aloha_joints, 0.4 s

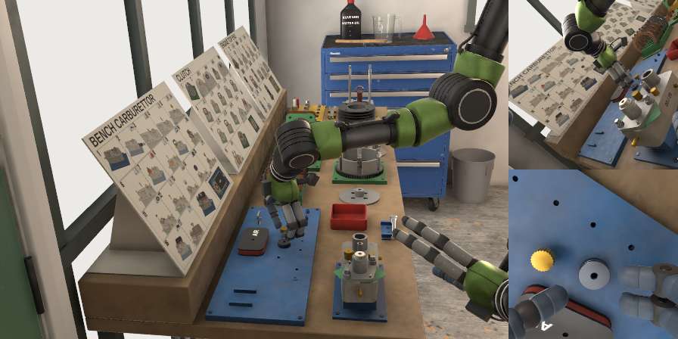R joints -11 16 72 -39 -79 -100, 582 -196 30, 0 1 -100, -43 90 1, 35, tips 0 -27 129, 12 26 131, -12 26 131. L joints 31 -19 101 59 -108 -63, 381 136 163, 56 -83 6, -51 -40 -76, 126, tips 0 75 145, 12 -74 147, -12 -74 147. Torso joints 776. Base. Camera 622 869 608, 1 -93 -37, -100 1 -6
[0.548, -0.336, 1.766, 1.024, -1.887, -1.107, 1.00, 0.000, 0.075, 0.145, 0.012, -0.074, 0.147, -0.012, -0.074, 0.147, -0.184, 0.272, 1.261, -0.679, -1.376, -1.747, 0.28, 0.000, -0.027, 0.129, 0.012, 0.026, 0.131, -0.012, 0.026, 0.131, 0.776, 0.000, 0.000, 0.000]

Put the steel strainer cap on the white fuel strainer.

[0.548, -0.335, 1.765, 1.024, -1.887, -1.106, 1.00, 0.000, 0.075, 0.145, 0.012, -0.074, 0.147, -0.012, -0.074, 0.147, -0.183, 0.278, 1.227, -0.686, -1.351, -1.726, 0.28, 0.000, -0.027, 0.130, 0.012, 0.026, 0.131, -0.012, 0.026, 0.131, 0.776, 0.000, 0.000, 0.000]
